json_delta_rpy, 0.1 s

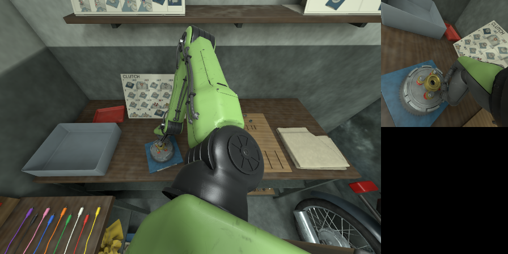R 369 -350 95, -6 0 -100, 96 -28 -6, 0, tips 18 35 107, 19 56 108, 7 45 62, -10 43 56. Base. Head -66 52. Camera 81 -68 703, 25 -56 -79, -91 -41 0

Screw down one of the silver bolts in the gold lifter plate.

{"arm": {"position": {"x": 0.4, "y": 0.0, "z": -0.4}, "rotation": {"roll": 0.9, "pitch": -0.8, "yaw": -3.5}, "index": {"index_x": 0.0, "index_y": 0.5, "index_z": 0.9}}}
